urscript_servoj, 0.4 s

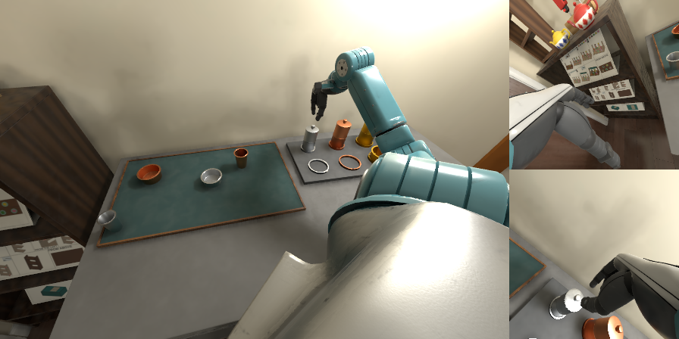R joints -5 58 52 93 45 -86 14, 353 -700 975, 0 0 -100, 73 -68 0, 13, tips 15 27 125, 15 67 126, 6 43 74. L joints 64 50 -38 120 51 -97 47, 516 257 1022, 0 0 -100, -100 0 0, 96, tips 15 12 123, 21 -106 124, 4 -106 125. Torso joints 278. Base. Head -52 45. Camera 130 -64 1335, 44 -55 -71, -79 -62 0
servoj([-0.0839, 1.0148, 0.9082, 1.6150, 0.7771, -1.5053, 0.2419]) # right
rq_move(221) # right
set_thumb([0.015, 0.027, 0.125]) # right
set_index([0.015, 0.067, 0.126]) # right
set_middle([0.006, 0.043, 0.074]) # right
servoj([1.1234, 0.8727, -0.6672, 2.0873, 0.8871, -1.7005, 0.8193]) # left
rq_move(0) # left
set_thumb([0.015, 0.012, 0.123]) # left
set_index([0.021, -0.106, 0.124]) # left
set_middle([0.004, -0.106, 0.125]) # left
set_torso([0.278])
set_base([0.000, 0.000, 0.0000])
set_head([-0.9037, 0.7868])

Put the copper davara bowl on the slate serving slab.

servoj([-0.0839, 1.0142, 0.9070, 1.6143, 0.7766, -1.5043, 0.2420]) # right
rq_move(20) # right
set_thumb([0.016, -0.011, 0.123]) # right
set_index([0.017, 0.102, 0.125]) # right
set_middle([0.002, 0.097, 0.126]) # right
servoj([1.1225, 0.8725, -0.6676, 2.0866, 0.8865, -1.6997, 0.8191]) # left
set_head([-0.9026, 0.7865])
